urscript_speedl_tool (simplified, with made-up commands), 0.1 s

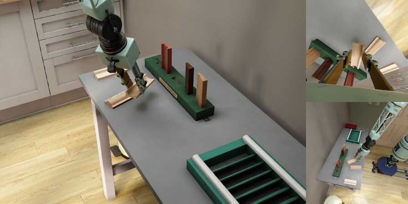R -83 867 1252, 24 92 32, -89 8 45, 44. Camera 968, -1 60 80, 100 2 0

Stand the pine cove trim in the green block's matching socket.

speedl(in_tool([-0.117, 0.026, -0.048, -0.08, 0.06, -0.95]), a=5)
rq_move(208)
